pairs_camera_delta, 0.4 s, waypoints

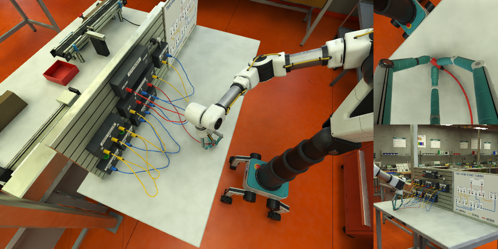R 130 99 960, 32 48 82, -95 12 30, 13, tips 0 -20 200, 9 4 196, -9 3 196. Base. Camera 899, 2 -49 -87

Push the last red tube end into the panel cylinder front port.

position x=+9 y=-48 z=+27 rotation rx=+1.9 ry=-10.0 rz=-28.1 grip=-13 thumb thumb_x=+0 thumb_y=+0 thumb_z=+0 index index_x=-8 index_y=-1 index_z=-3 middle middle_x=+9 middle_y=-1 middle_z=-3 | base forward=+0 left=+0 turn_left=+0.0
